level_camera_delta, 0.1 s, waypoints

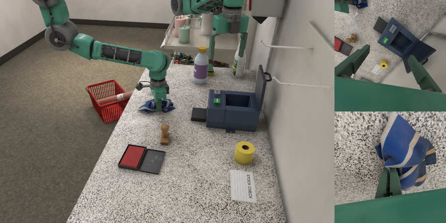R -37 707 1021, 0 100 1, -24 -1 97, 3. L 218 408 958, 0 100 0, 98 0 19, 104. Base. Camera 705, 0 57 82, 100 0 0

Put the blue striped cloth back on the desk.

R492500481498501501502 L500500499 B500500500
